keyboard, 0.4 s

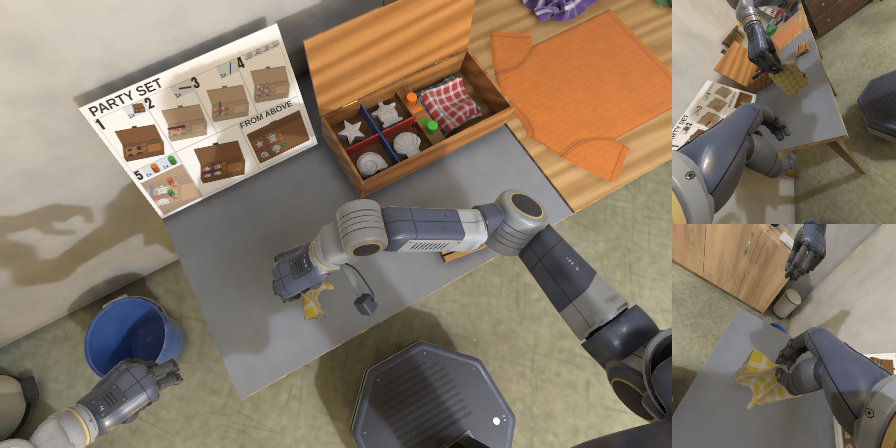R -77 784 135, -2 100 -1, -94 -2 -33, 0, tips 16 41 122, 23 57 124, 6 56 123, -10 43 56, -22 42 51. L -310 773 -37, 9 99 10, -69 13 -71, 29, tips 14 -25 124, 24 -69 125, 7 -69 125, -10 -40 66, -21 -39 59. Base. Camera 946, -1 95 32, 100 1 0

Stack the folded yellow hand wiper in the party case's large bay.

R> d44 r18 w39 e6 j1
